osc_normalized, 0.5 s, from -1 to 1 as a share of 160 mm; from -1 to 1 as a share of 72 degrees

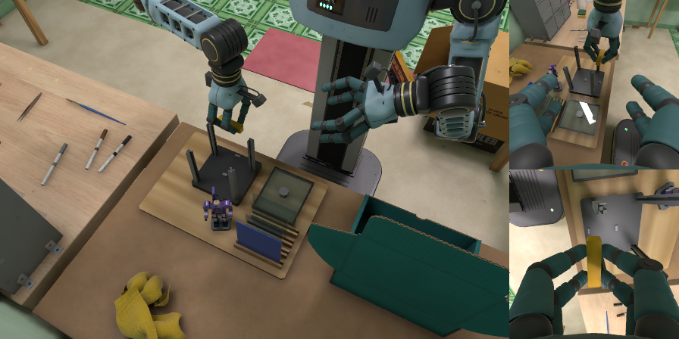R 401 -155 170, 4 -1 -100, 99 -9 5, 10, tips 19 -13 130, 19 13 131, -19 13 131, -19 -13 131. L 377 59 286, 19 -86 -47, -98 -21 0, 83, tips 19 50 131, 19 -50 131, -19 -50 131, -19 50 131. Base. Camera 884 183 870, -47 -27 -84, -46 89 -3

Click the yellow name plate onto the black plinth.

[-0.017, 0.016, -0.574, 0.001, 0.004, 0.031, 1.00, 0.000, 0.000, 0.000, 0.000, 0.000, 0.000, 0.000, 0.000, 0.000, 0.000, 0.000, 0.000, 0.000, 0.000, 0.000, 0.000, 0.000, 0.000, -0.50, 0.000, 0.000, 0.000, 0.000, 0.000, 0.000, 0.000, 0.000, 0.000, 0.000, 0.000, 0.000, 0.000, 0.000, 0.000]
